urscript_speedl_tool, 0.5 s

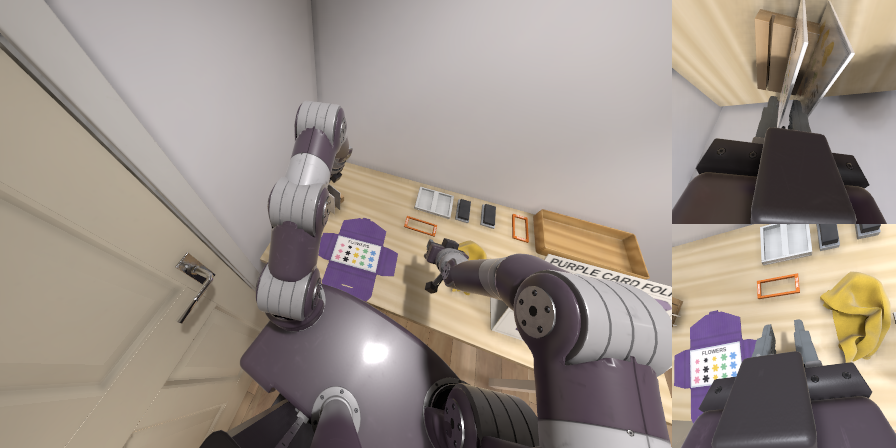R 315 646 328, 17 71 68, 95 6 -30, 30. L -47 686 638, -26 93 27, -71 0 -70, 20. Base. Camera 1580, 0 84 54, 100 0 0

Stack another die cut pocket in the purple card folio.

speedl(in_tool([0.000, 0.000, 0.000, 0.00, 0.00, 0.00]), a=5) # right
rq_move(175) # right
speedl(in_tool([0.000, -0.001, 0.001, -0.01, -0.01, 0.00]), a=5) # left
rq_move(255) # left
set_base([0.000, 0.000, 0.000])
